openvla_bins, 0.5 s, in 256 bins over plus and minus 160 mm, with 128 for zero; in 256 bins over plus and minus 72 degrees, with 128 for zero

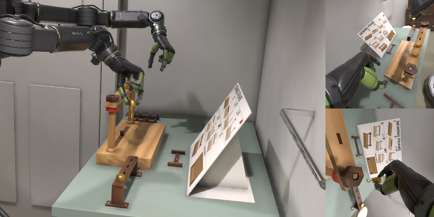R -93 -23 1303, 10 95 -30, 93 2 37, 7, tips 15 32 124, 15 63 125, 7 45 63, -10 42 56, -22 42 51. L -26 -171 1732, -31 95 1, -68 -23 70, 37, tips 15 -11 124, 15 -82 125, 6 -44 74, -10 -40 66, -21 -39 59. Base. Camera 547, 7 -96 -25

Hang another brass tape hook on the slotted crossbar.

123 70 201 124 128 128 0 128 128 128 128 128 128 128 128 128 128 128 128 128 128 128 128 128 128 128 128 128 97 128 128 128 128 128 128 128 128 128 128 128 128 128 128 128 128 128 128
